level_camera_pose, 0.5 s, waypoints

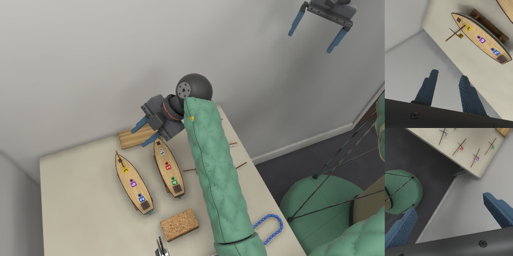R 337 497 669, -27 96 -11, -89 -20 41, 110. L -153 616 416, -71 69 -14, 59 49 -64, 36. Camera 895, -2 81 58, 100 2 0
R584624417473596489411480541110 L462654354429569486559549436036

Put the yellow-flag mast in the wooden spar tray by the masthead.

L447673367440570461555501417036
